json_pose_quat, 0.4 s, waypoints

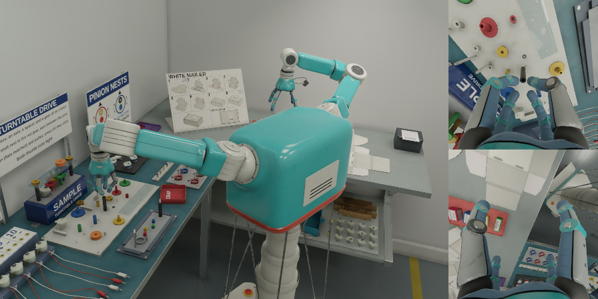R 341 -375 243, 1 1 -100, 0 100 1, 126, tips 0 -73 123, 72 0 123, 0 72 123, -72 0 123. L 462 462 92, 0 0 -100, -70 -71 0, 23, tips 0 18 123, 18 0 123, 0 -18 123, -18 0 123. Base. Camera -705 1066 925, 62 -64 -46, -70 -71 5
{"right": {"position": [0.341, -0.375, 0.243], "rotation": [0.004, 0.000, 1.000, 0.007], "gripper": 0.126, "thumb": [0.000, -0.073, 0.123], "index": [0.072, 0.000, 0.123], "middle": [0.000, 0.072, 0.123], "ring": [-0.072, 0.000, 0.123]}, "left": {"position": [0.462, 0.462, 0.092], "rotation": [0.002, -0.926, 0.378, 0.000], "gripper": 0.023, "thumb": [0.000, 0.018, 0.123], "index": [0.018, 0.000, 0.123], "middle": [0.000, -0.018, 0.123], "ring": [-0.018, 0.000, 0.123]}, "base": [0.000, 0.000, 0.000]}

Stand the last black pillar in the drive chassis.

{"left": {"position": [0.463, 0.462, 0.065], "gripper": 0.018, "thumb": [0.000, 0.013, 0.123], "index": [0.014, 0.000, 0.123], "middle": [0.000, -0.014, 0.123], "ring": [-0.014, 0.000, 0.123]}}
